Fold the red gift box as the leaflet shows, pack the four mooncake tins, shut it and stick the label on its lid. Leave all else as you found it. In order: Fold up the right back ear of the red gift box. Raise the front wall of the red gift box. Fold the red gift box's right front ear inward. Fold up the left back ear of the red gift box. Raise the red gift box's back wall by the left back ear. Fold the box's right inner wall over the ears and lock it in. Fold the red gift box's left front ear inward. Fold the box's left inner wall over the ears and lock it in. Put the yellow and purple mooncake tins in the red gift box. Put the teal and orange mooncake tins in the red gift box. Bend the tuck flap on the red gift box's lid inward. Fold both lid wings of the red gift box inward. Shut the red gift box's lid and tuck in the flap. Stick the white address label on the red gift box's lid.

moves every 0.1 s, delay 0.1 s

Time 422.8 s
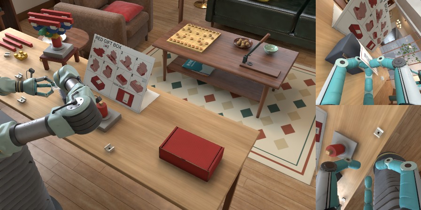C542 R426726475510599514441517421039t500472633i524513633m476514632e447654404 L371741547596517521517402504000t500511632i505498632m495498632e250708550

hold
L500489499
L500479499
L499471499
L500470498501499500500
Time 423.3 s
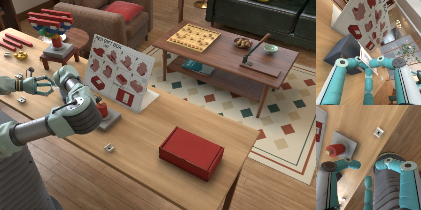C542 R426726475510599513441517421039t500472633i524513633m476514632e447654404 L371737547596517521517401504000t500511632i505498632m495498632e249704551

L502473490500492500500
L504476481500484500500
L506480473500479500500e542520505
L506481471501477500500e551539500
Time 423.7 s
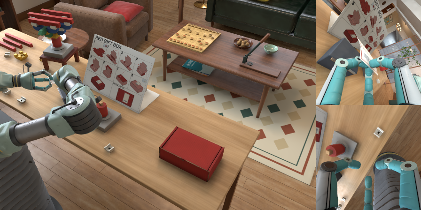C542 R425726475510599513441517421039t500472633i524513633m476514632e447654404 L372728544593517532516401506000t500511632i505498632m495498632e256703552

L506482471501476500500e559556492
L505482473500476500500e566568481
L502486480500482500500e552556479
L500492490500489500500e530534485
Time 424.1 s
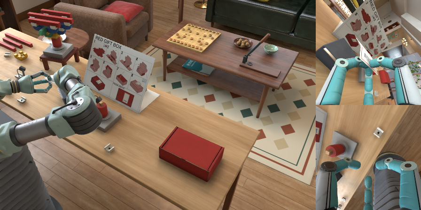C542 R426726475510599513441517421039t500472633i524513633m476514632e447654403 L374723535582517555514402510000t500511632i505498632m495498632e276723548

hold
hold
hold
hold
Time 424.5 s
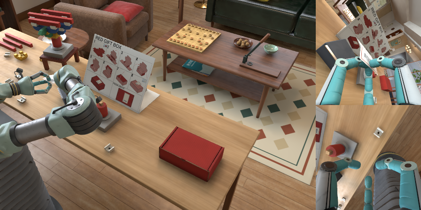C542 R426726475510599514441517421039t500472633i524513633m476514632e447654404 L374722534578517560514402511000t500511632i505498632m495498632e279726546

L499499499
B500499500
B500495500
B501490501
B501483501
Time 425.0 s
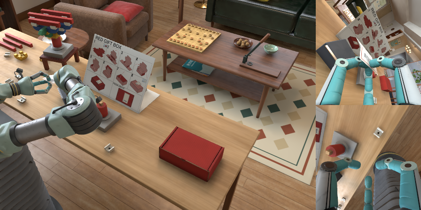C542 R426726475511599513441517421039t500472633i524513633m476514632e449654403 L374722533578517560513401511000t500511632i505498632m495498632e280726545

B502476501
B502470501
B503464502
B503459502
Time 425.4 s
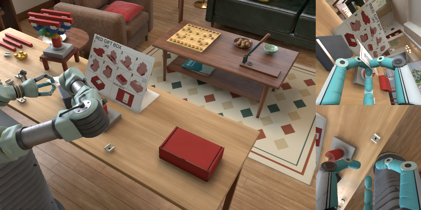C542 R435726469510599513441517421039t500472633i524513633m476514632e458654397 L382722528578517560513401511000t500511632i505498632m495498632e289726538

B503453503
B503448503
B504443503
B504440503
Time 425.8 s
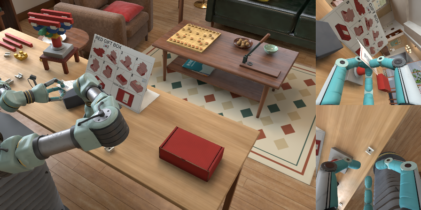C542 R451726460510599514442517421039t500472633i524513633m476514632e476654387 L398722518577517561513401511000t500511632i505498632m495498632e306726527

B505436503
B505432504
B505429504
B505427504
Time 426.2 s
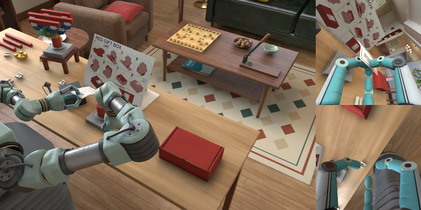C542 R473726446510599514443517420039t500472633i524513633m476514632e499654373 L419722504577517562513401511000t500511632i505498632m495498632e327726512

B505425504
B505423504
B505423504
B506423504
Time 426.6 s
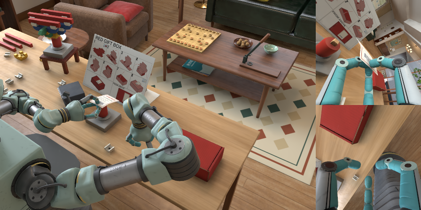C542 R499726431510599514443517419039t500472633i524513633m476514632e526654358 L445722488576517563513401511000t500511632i505498632m495498632e353726495

B506423504
B506424504
B505426504
B505428504
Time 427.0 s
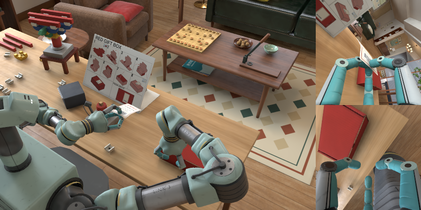C542 R525726416510599514444517419039t500472633i524513633m476514632e553654344 L470722472575517564513402511000t500511632i505498632m495498632e378726478

B505430504
B505433504
B504437504
B504441503
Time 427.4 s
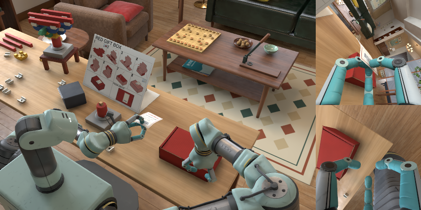C542 R549726403509599514445517418039t500472633i524513633m476514632e577654331 L494722458574517564513402511000t500511632i505498632m495498632e400726464

B504445503
B504450502
B503455502
B502461502
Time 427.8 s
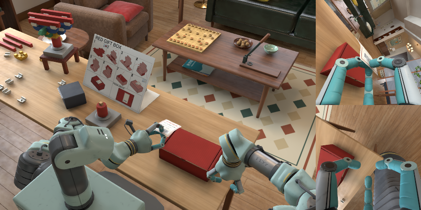C542 R568726393509599514446517418039t500472633i524513633m476514632e595654322 L512722448574517565513402511000t500511632i505498632m495498632e418726453

B502466502
B502473502
B502479501
B501485501
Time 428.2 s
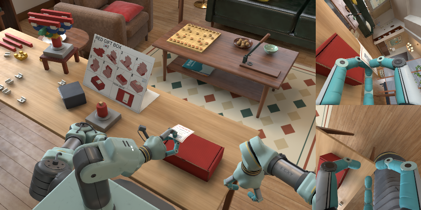C542 R579726386509599514446517417039t500472633i524513633m476514632e605654317 L523722441574517565513401511000t500511632i505498632m495498632e427726447

B501491500
hold
hold
hold
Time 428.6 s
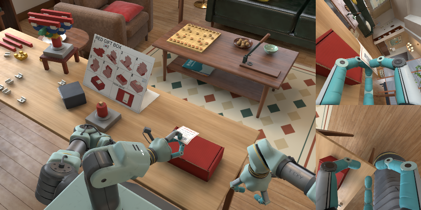C542 R581726385509599514446517417039t500472633i524513633m476514632e607654316 L525722440574517565513401512000t500511632i505498632m495498632e429726446

R494500519 L511510505500499500500
R491501539 L524522510500498500500
R486502556 L534533514
R485503560 L534535516500498500500
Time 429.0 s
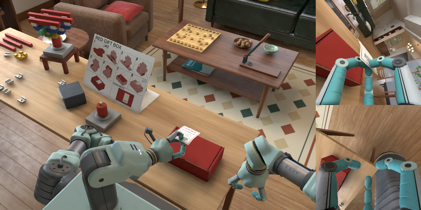C542 R580726393509599514446517417039t500472633i524513633m476514632e605654326 L530726442573517567513401512000t500511632i505498632m495498632e433728445

R483502560 L527534510
R483501559 L518530503500499500500
R484501559 L509520499
R484501559
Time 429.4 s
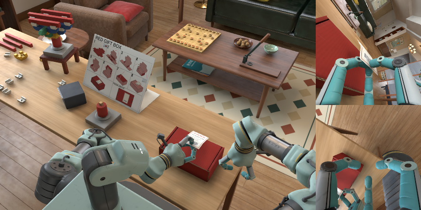C542 R575727414509599514446517417039t500472633i524513633m476514632e598655346 L539738446571517568513402512000t500511632i505498632m495498632e438732442

R485502559 L500501499
R485502559
R485502559501499500500
R484502559
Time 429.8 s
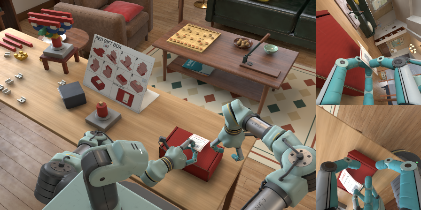C542 R570728435509599513446516417039t500472633i524513633m476514632e587658364 L540740445571517568512402512000t500511632i505498632m495498632e438732442

R485501559
R483503556
R478509546
R470516534
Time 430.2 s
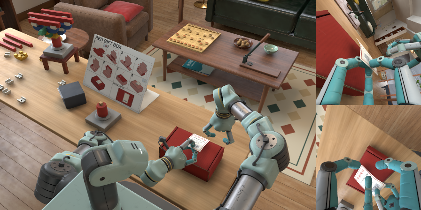C542 R565730455509599514447516417039t500472633i524513633m476514632e571664380 L540739446571517568513402512000t500511632i505498632m495498632e438732442

R465522524
R465522519
R475516512
R487507506
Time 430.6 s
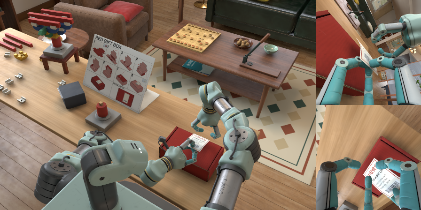C542 R554737465509599514447517417039t500472633i524513633m476514632e559670388 L539739446572517568512402512000t500511632i505498632m495498632e438732442

hold
hold
hold
hold
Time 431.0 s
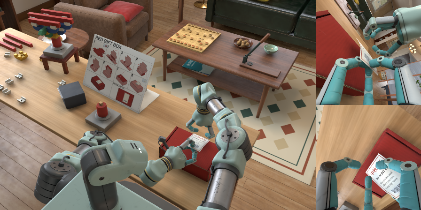C542 R552738466509599514447517417039t500472633i524513633m476514632e558671388 L539739446572517568512402512000t500511632i505498632m495498632e438732442

hold
R501499497
hold
hold
R501498498
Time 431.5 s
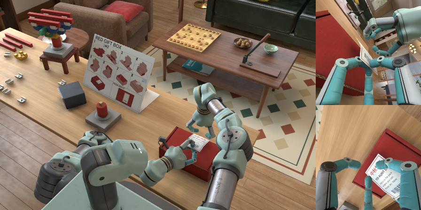C542 R552738466509599514447517417039t500472633i524513633m476514632e559671388 L539739446572517568512402512000t500511632i505498632m495498632e438732442

hold
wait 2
R500506497 L501505498
R500513497501500500500 L502511498
R500518497 L502511498
